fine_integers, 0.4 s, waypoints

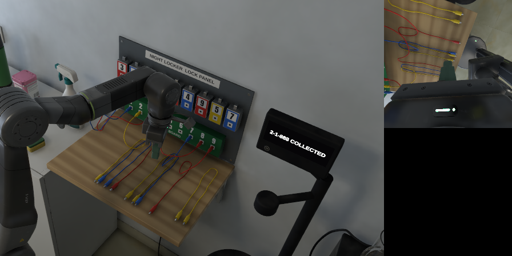R 370 -339 1055, -8 2 -100, -99 6 8, 0. Base. Camera -433 -445 1858, 76 1 -65, 12 -99 12
36964,-33908,105506,21164,-22569,-1074,0,0,0,0

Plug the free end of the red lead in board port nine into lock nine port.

35161,-34871,102936,10213,-27327,-2766,17,-20,28,1
